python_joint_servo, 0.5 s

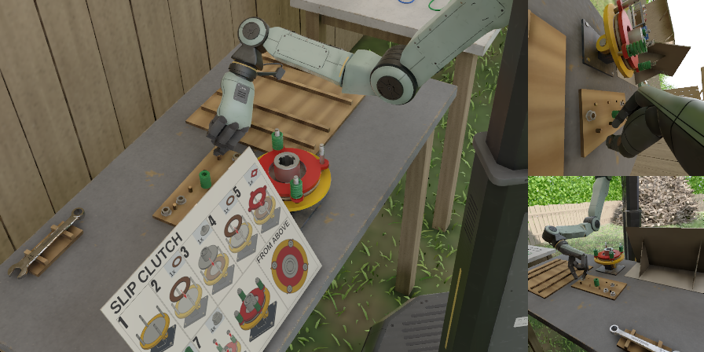R joints -54 28 69 49 -94 -133, 291 578 58, 0 57 -82, -100 0 0, 7, tips 19 38 149, 21 75 150, 8 52 88, -13 48 78. Torso joints 696. Base. Camera -979 540 1149, 72 -3 -69, -11 -99 -6
arm.servo_j([-0.946, 0.496, 1.203, 0.859, -1.635, -2.320])
arm.gripper.move(0.007)
arm.move_thumb(0.019, 0.038, 0.149)
arm.move_index(0.021, 0.075, 0.150)
arm.move_middle(0.008, 0.052, 0.088)
arm.move_ring(-0.013, 0.048, 0.078)
torso.move(0.696)
base.move(0.000, 0.000, 0.000)

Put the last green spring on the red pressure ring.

arm.servo_j([-1.092, 0.366, 1.477, 0.814, -1.497, -2.041])
arm.gripper.move(0.023)
arm.move_thumb(0.020, 0.027, 0.149)
arm.move_index(0.020, 0.085, 0.150)
arm.move_middle(0.008, 0.052, 0.090)
arm.move_ring(-0.013, 0.048, 0.079)
